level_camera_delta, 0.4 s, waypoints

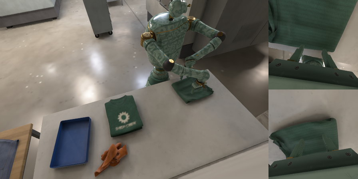R 488 952 678, 1 100 0, -95 1 -32, 60. L 431 953 854, 0 100 -1, -95 -1 -32, 60. Base. Camera 1853, -6 79 61, 100 7 0

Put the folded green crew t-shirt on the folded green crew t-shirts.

R481504493500500500496 L481504490500500500496 B500500500
